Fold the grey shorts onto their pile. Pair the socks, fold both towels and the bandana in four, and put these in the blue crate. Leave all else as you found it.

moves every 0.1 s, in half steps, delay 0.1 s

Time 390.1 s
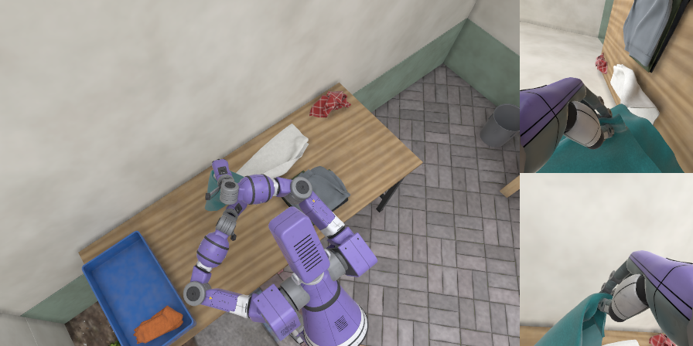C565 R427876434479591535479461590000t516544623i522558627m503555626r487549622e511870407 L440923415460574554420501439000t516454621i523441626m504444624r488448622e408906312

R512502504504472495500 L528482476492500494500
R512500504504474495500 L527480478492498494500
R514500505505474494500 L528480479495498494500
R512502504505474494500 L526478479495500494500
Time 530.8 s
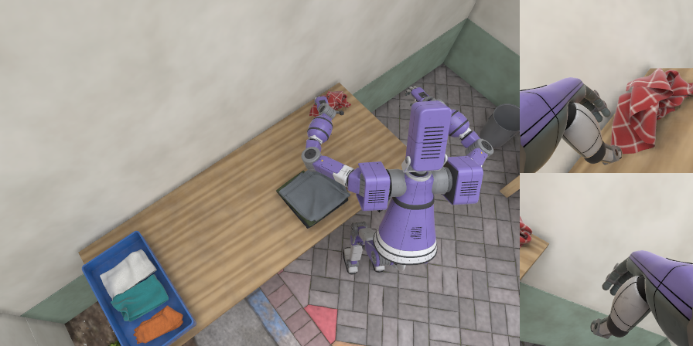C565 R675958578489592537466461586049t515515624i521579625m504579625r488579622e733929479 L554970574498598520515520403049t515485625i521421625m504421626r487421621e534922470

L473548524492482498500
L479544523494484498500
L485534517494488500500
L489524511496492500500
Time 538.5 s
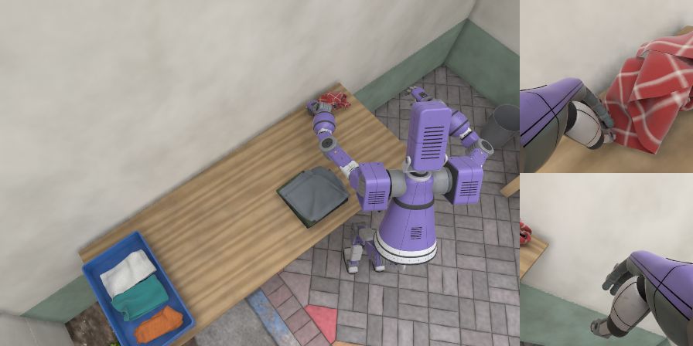C565 R675957578489592537466461586049t515515624i521579625m504579625r488579622e733929479 L548992582506600502545500411003t515461624i521442625m504443624r487445621e556926485

Lt500495500i500505500m500504501r500505500
Lt500495500i500506500m500504501r500505500
Lt500495500i500505500m500504501r500504500
Li500507498m500504500
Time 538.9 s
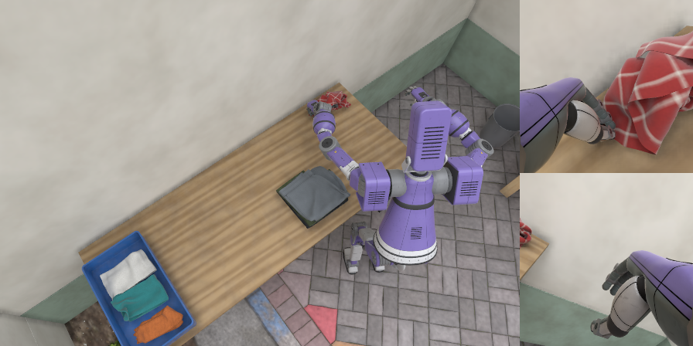C565 R675957578489592537466461586049t515515624i521579625m504579625r488579622e733929479 L548992582506600502545500411000t515457625i521446626m504449625r487451622e556926486

Lt500494498m500501500
L500510496t502478492i498516494m501506498
Lt504464482i497523489m501509495
Lt506459476i496527486m501511494
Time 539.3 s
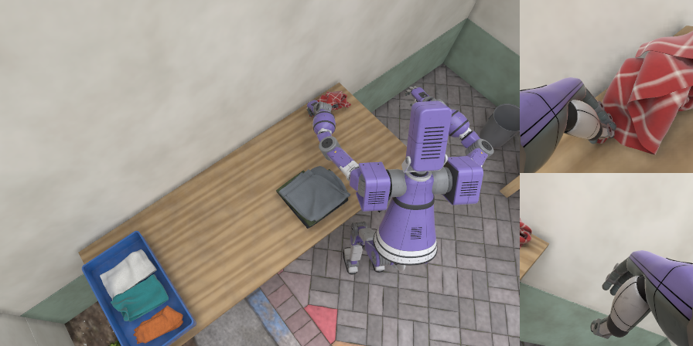C565 R675957578489592537466461586049t515515624i521579625m504579625r488579622e733929479 L548992582506600502545499411000t514454625i521448626m504452625r487453622e556926485

Lt507460477
Li496527486
Lt507463478
Lm501510494
L500508498
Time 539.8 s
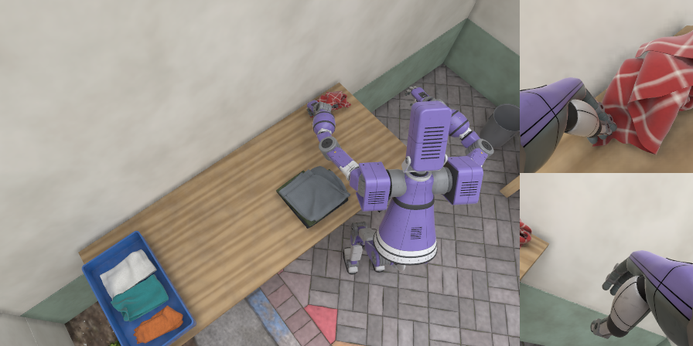C565 R675957578489592537466461586049t515515624i521579625m504579625r488579622e733929479 L548992582506600502545500411000t514451624i522450626m504453624r487453622e556926485

Lm501511494
hold
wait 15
L500500498
L500494498
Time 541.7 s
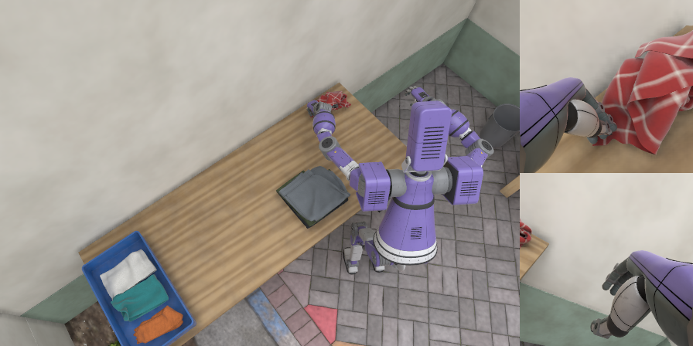C565 R675957578489592537466461586049t515515624i521579625m504579625r488579622e733929479 L548992582506600502545500411000t514451624i522450626m504453624r487453622e556926485

L500486498
L500482498498500500500
L498482498
L500480498
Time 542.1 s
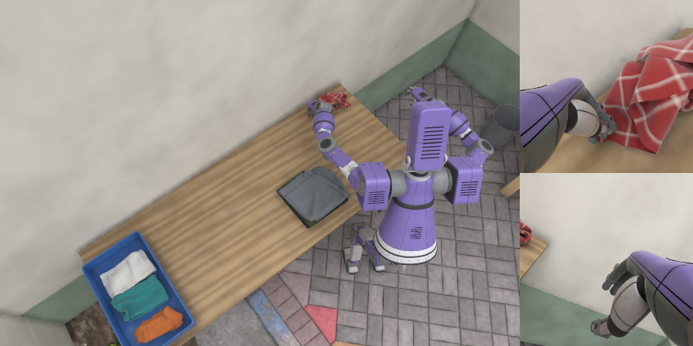C565 R675957578489592537466461586049t515515624i521579625m504579625r488579622e733929479 L548990581506600501545499411000t514451624i522450626m504453624r487453622e554926485

L500482498t501506501i499500500m500497501r500496500
L500484500t500507500i500499500m499496501
L498488500m499496502
L500492500i500501500
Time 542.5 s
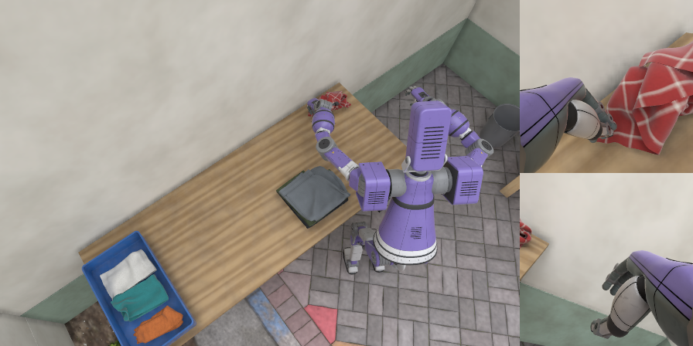C565 R675957578489592537466461586049t515515624i521579625m504579625r488579622e733929479 L548986581506600501545498411000t514454624i522448626m504452624r487450621e552925484

L500496500t499501499
Lt500498499i500499500
Lt501497499m500500499
Lt501497499i500501500m500501499
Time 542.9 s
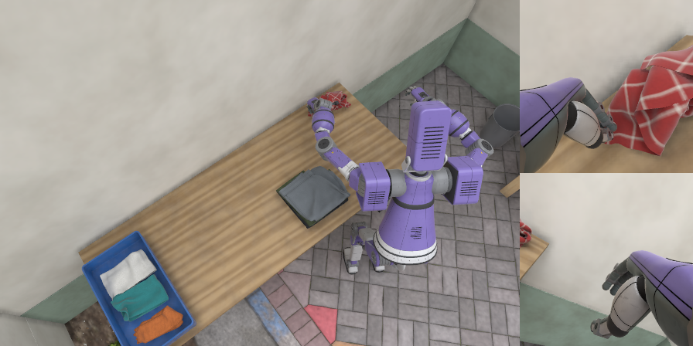C565 R675957578489592537466461586049t515515624i521579625m504579625r488579622e733929479 L548985581506600501545498411000t513458623i522450626m503449626r487449622e552924484

hold
Lt501496499
Lm500502500
hold
Li500501500m500502499
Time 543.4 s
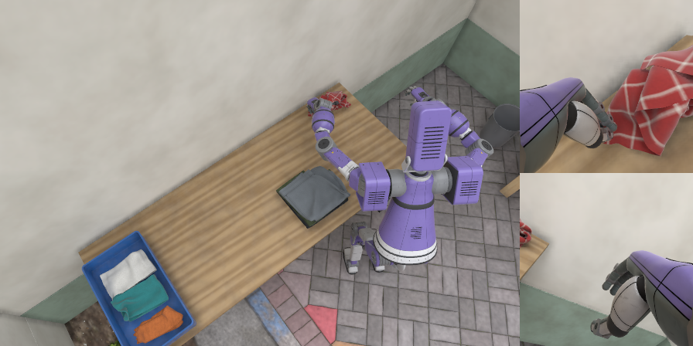C565 R675957578489592537466461586049t515515624i521579625m504579625r488579622e733929479 L548985581506600501545498411000t513457623i523450626m503449626r487449622e552924484

Lt501499499i501500500m500501499r500499500
L500500500500498500500t501500500i500499500m500500499
Lt501507500i500493500m500494500r500494500
Lt501507501i500494501m500496501r500496500
L500500500500500502500t501507500i500493500m501494500r500494500
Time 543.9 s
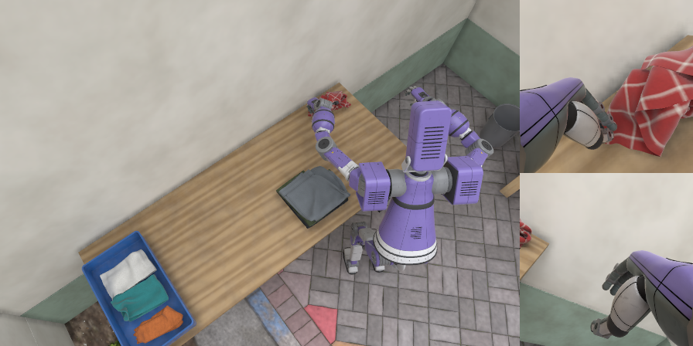C565 R675957578489592537466461586049t515515624i521579625m504579625r488579622e733929479 L548985581506600501546498411000t513460623i523448626m503447625r487446621e552924484

L500500502t500504501i499495500m501497500r500498500
L500500502500498500500t500505500i499493499m501494499r500494500
L500500502500498500500i499495500m500496500r500496500
Lt501505501i499495500m500494500r500494500
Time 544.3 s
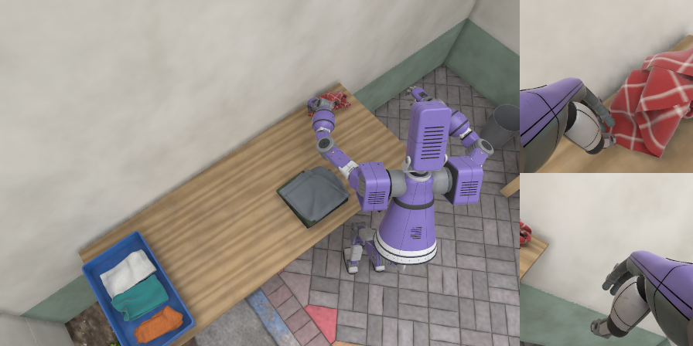C565 R675957578489592537466461586049t515515624i521579625m504579625r488579622e733929479 L548985581505600501547499412011t514467624i522440625m504441625r487440621e552924484

Lt501502501m500497500r500497500
L498500502500498502500t501505501i499495500m500493500r500494500
Lt501502500i500497500m500496500r500497500
L500500504t500505500i500496500m500495500r500495500
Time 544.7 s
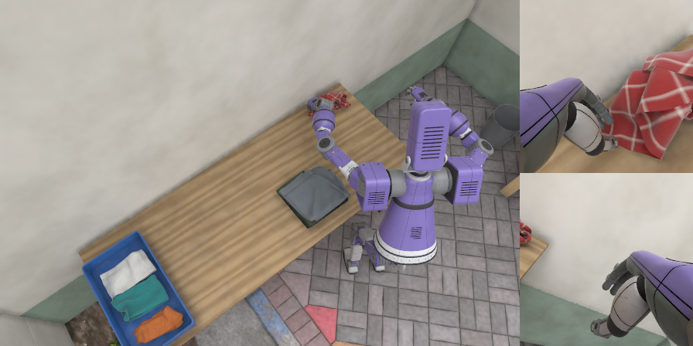C565 R675957578489592537466461586049t515515624i521579625m504579625r488579622e733929479 L548985581504600501547499412021t515471625i521435626m504435625r487434621e553924485

Lt500501500i500499500m500499500r500499500
L500500504502498500500t500505500i500496500m500496500r500496500
Lt500509500i500491500m500491500r500491500
L498502504t500512500i500488500m500488500r500488500
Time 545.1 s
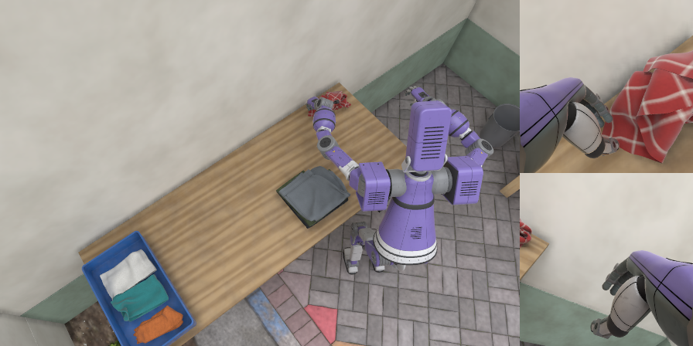C565 R675957578489592537466461586049t515515624i521579625m504579625r488579622e733929479 L547985582504600502548500412029t515475625i521431626m504431625r487431622e554924485

L498506504
L500514506
L498526508
L498526508
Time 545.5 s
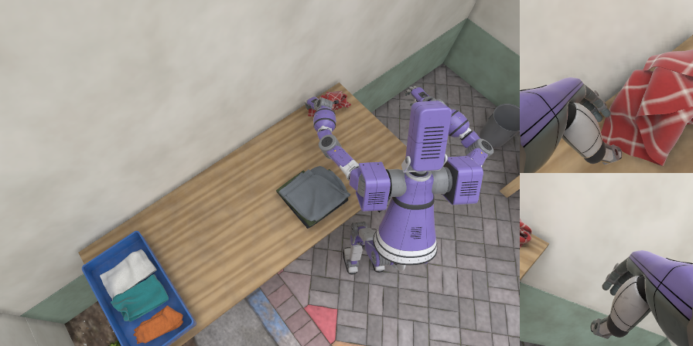C565 R675957578489592537466461586049t515515624i521579625m504579625r488579622e733929479 L547987583504600502548500412050t515485625i521421626m504420625r487420621e556924486

L500520508
L500512504
L500506502
L498502500
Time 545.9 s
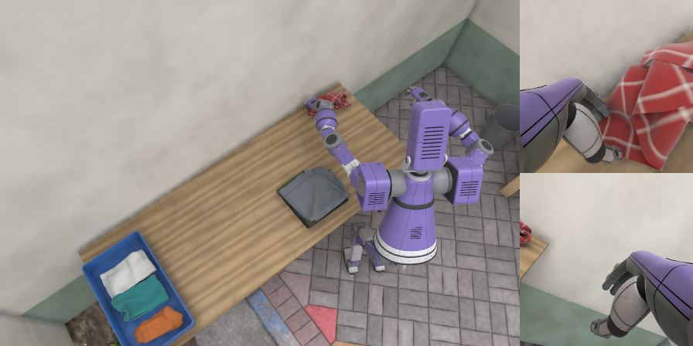C565 R675957578489592537466461586049t515515624i521579625m504579625r488579622e733929479 L547991584504600502548500412050t515486625i521421626m504420625r487420621e561924489

hold
hold
L502500502
L504500506
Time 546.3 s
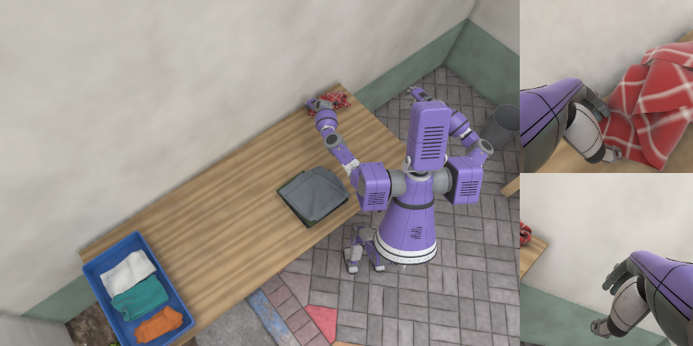C565 R675957578489592537466461586049t515515624i521579625m504579625r488579622e733929479 L547991584504600502548500412050t515486625i521421626m504420625r487420621e562924489

L506500508
L506502506498500502500
hold
hold
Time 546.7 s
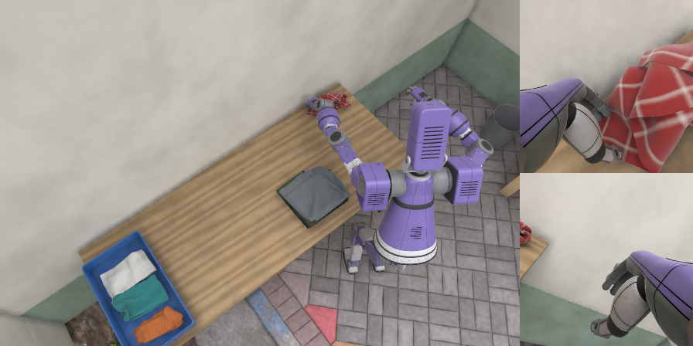C565 R675957578489592537466461586049t515515624i521579625m504579625r488579622e733929479 L548991586503600501548499412050t515486625i521421626m504420625r487420621e567922492

hold
hold
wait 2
L500504502
L500506502
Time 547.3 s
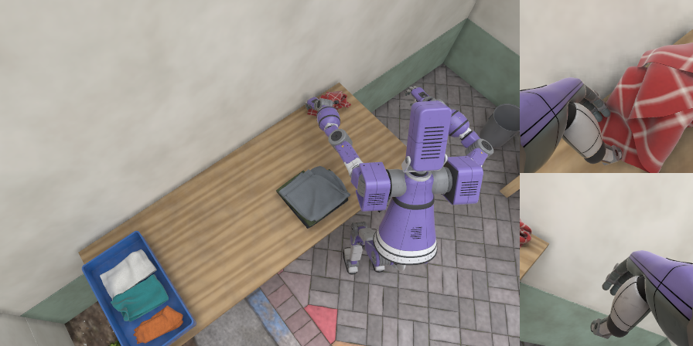C565 R675957578489592537466461586049t515515624i521579625m504579625r488579622e733929479 L548991586503600501548500413050t515486625i521421626m504420625r487420621e568921493

L502506500
L500508498
L500508498
hold
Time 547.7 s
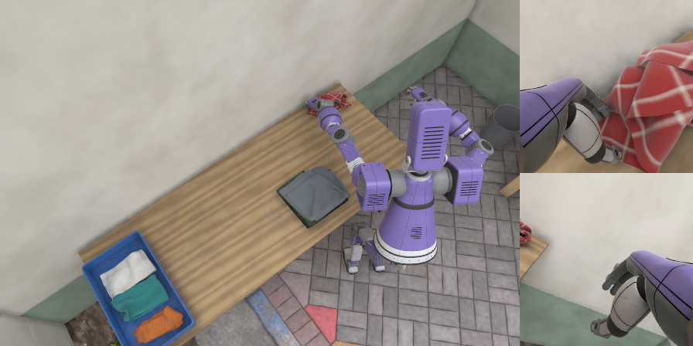C565 R675957578489592537466461586049t515515624i521579625m504579625r488579622e733929479 L548992586503600502548500412050t515486625i521421626m504420625r487420621e572920494

hold
Lt500498500i500501500r501501500
Lt500493500i500505500m500505501r501505500
hold
Li500506500m500505500r500505500
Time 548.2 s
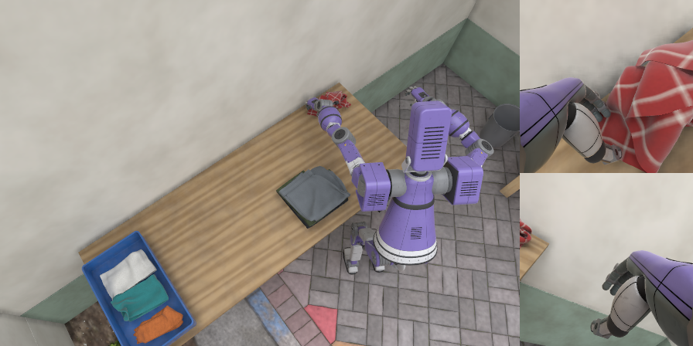C565 R675957578489592537466461586049t515515624i521579625m504579625r488579622e733929479 L548992586503600502548500412045t515483625i521423626m504422625r488422622e572920494

Lt500495500i500506500m500505500r500505500
Lt500495500i500506500m500505500r500505500
Li500507500m500505500r500505500
Lt500494499i500507499m500505500r500505500
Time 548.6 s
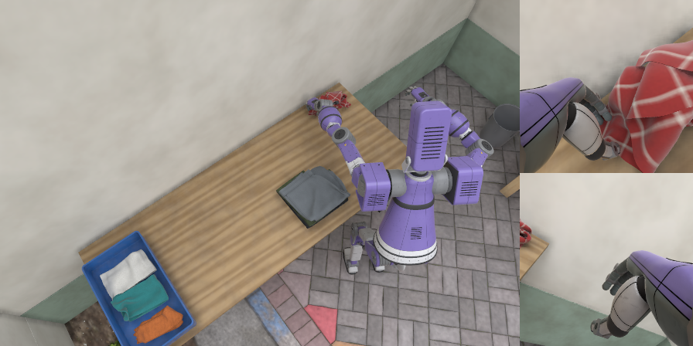C565 R675957578489592537466461586049t515515624i521579625m504579625r488579622e733929479 L548992586503600502548500412034t515479625i521430626m504428625r488429621e572920494

Lt500494499i500507499m500505500r500505500
Lt500494499i500506499m500505500r500505500
Li500504500m500504500r500505500
Lt500497500i500503500m500504500r500505500
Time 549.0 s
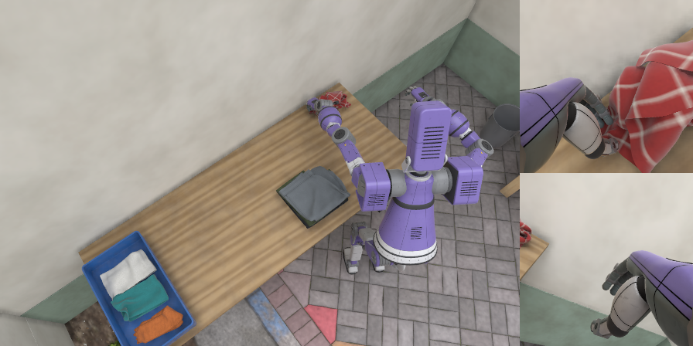C565 R675957578489592537466461586049t515515624i521579625m504579625r488579622e733929479 L548992586503600502548500412022t515473624i521438625m504434625r488435622e572920494

L500506498t500497500i500503500m500504500r500505500
Lt500497500i500504500r500505500
Lt500496500i500504500m500504500r500505500
Lt500496500i500504500r500505500
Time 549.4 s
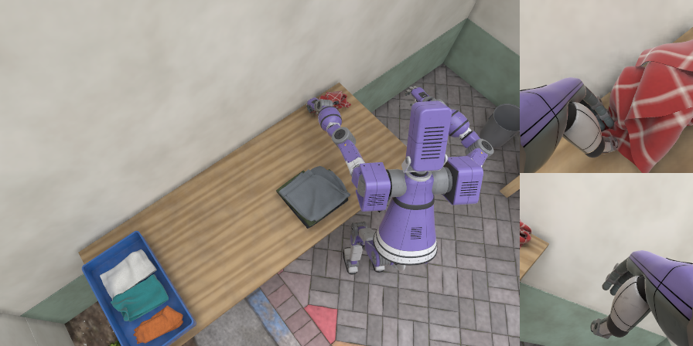C565 R675957578489592537466461586049t515515624i521579625m504579625r488579622e733929479 L548992586503600501548500413015t515471624i521442625m504438625r488441622e572920494

Lt500495500i500504500m500504500r500505500
Lt500495500i500504500m500504501r500505500
Lt500495500i500505500m500504501r500505500
Lt500495500i500505500m500504500r500505500
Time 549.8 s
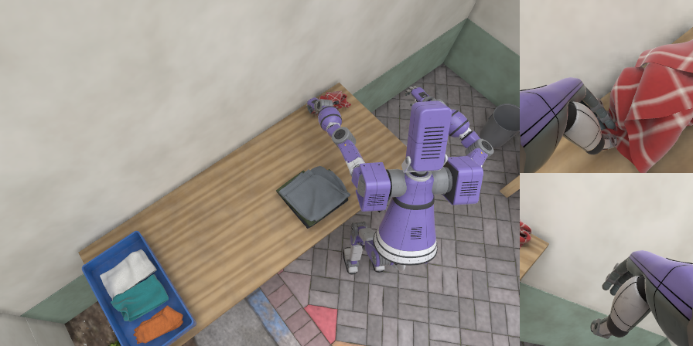C565 R675957578489592537466461586049t515515624i521579625m504579625r488579622e733929479 L548992586503600501548500413007t515467624i521446625m504443625r488447622e572920494

Lt500495500i500505499m500505500r500505500
Lt500494500i500506499m500505500r500504500
Lt500494500m500505500
Lt500498499m500505500
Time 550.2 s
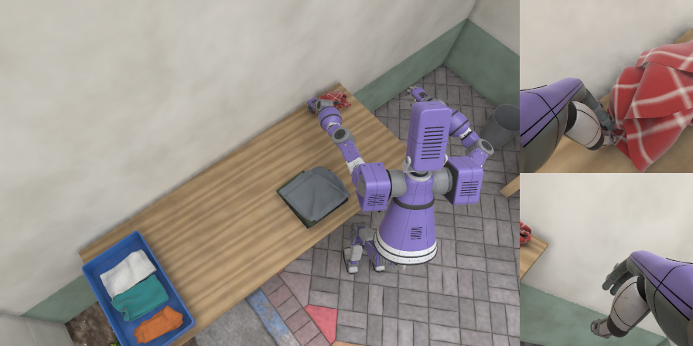C565 R675957578489592537466461586049t515515624i521579625m504579625r488579622e733929479 L548992586503600501548500413000t514464625i521450625m504449625r488452622e572920494

Lt501487496i499506498m500503499
Lt503471488i498515494m501507496
Lt506458478i497522488m501510493
Lt506457476i497524487m501511493
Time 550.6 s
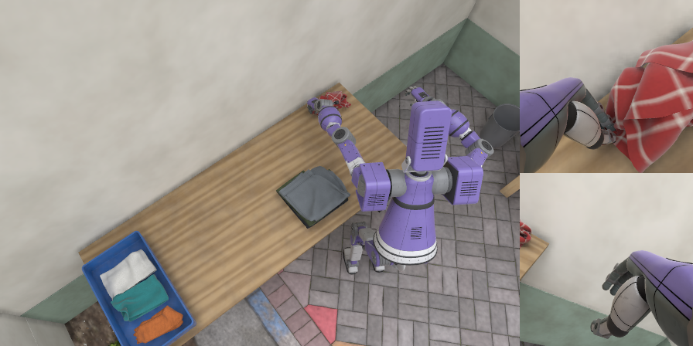C565 R675957578489592537466461586049t515515624i521579625m504579625r488579622e733929479 L548992586503600501548500413000t514462625i520450625m504451625r488453622e572920494

hold
Li497525487
Lm499511494
hold
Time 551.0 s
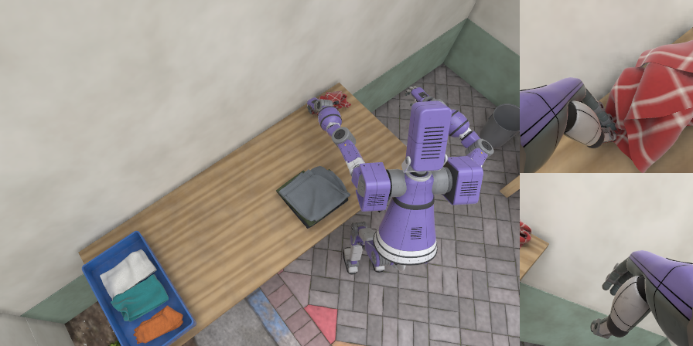C565 R675957578489592537466461586049t515515624i521579625m504579625r488579622e733929479 L548992586503600501548500413000t516461625i522449626m507450625r488453622e572920494

hold
Lt506459477
Li496526486
Lt506461478i496525487
Lt504475487i498515493m502501498r499495500e479512489
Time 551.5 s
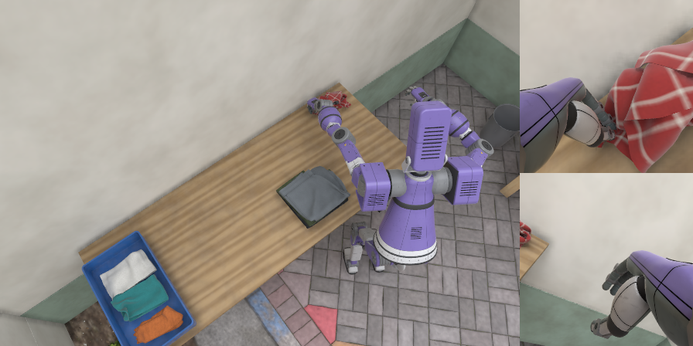C565 R675957578489592537466461586049t515515624i521579625m504579625r488579622e733929479 L548992586503600502548500413000t515459624i522449626m502453624r488453622e572920494

L502506494t502488496i498507497m502499500e457522480
L503506490t500505500i498494499m500490501r500489500e457518478
L505506490t499502501i495497500m500495502r500496500
L502506492t500509500i498493499m500489501r500492500
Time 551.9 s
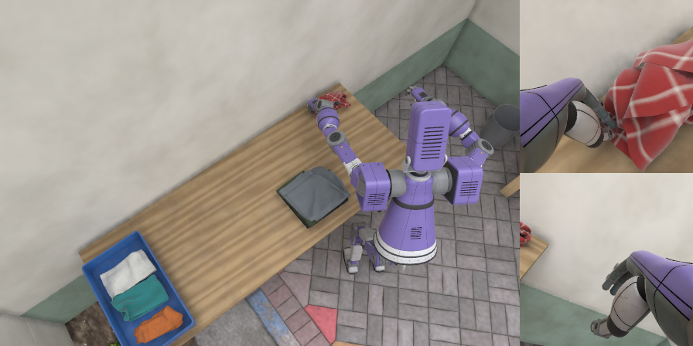C565 R675957578489592537466461586049t515515624i521579625m504579625r488579622e733929479 L548992585503600502548500412000t515459624i522446626m504447624r487446622e565922491

L502506492t500506500i498495499m501493501r500498500
L502506492t500509500i498493499m501491501r500496500
L502506494t500498501i500502500m500501501r500504500
L502506494i501502501m500503501r500505500
